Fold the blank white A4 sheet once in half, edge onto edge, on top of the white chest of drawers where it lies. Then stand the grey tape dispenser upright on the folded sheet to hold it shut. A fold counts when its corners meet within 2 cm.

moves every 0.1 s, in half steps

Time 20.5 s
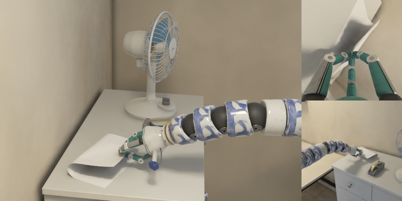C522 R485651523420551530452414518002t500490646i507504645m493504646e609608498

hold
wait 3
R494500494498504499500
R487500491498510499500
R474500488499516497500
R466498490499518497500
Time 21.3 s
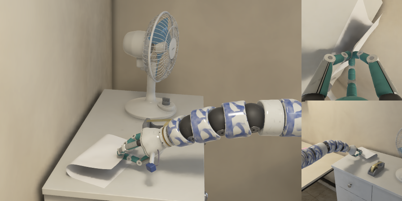C522 R484652522421552532452415520002t500490646i507504645m493504646e606608498

R467500493495518490500
R478510493490514479500
R488508497486508470500
R497512498484504466500
R499514497482500465500
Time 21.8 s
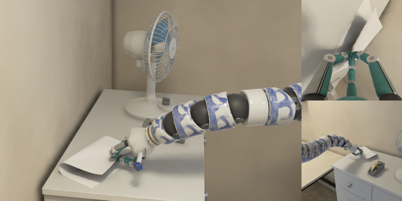C522 R479654522432564536443423530002t500490646i507504645m493504646e593599501

R498512496479500465500e430418557
R498514499480500464500e421412568
R501518498480498464500e419416572
R500512500482498465500e419420567
R503516502483498468500e421426564
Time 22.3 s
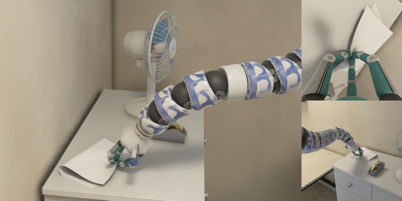C522 R479658521450582527427443538002t500490646i507504645m493504646e579584511

R504508500486500474500e438442546
R512504496490498482500e469472523
R521500492493498488500e498496506
R534500488495496492500e521512497
R537498486497496493500e525514490
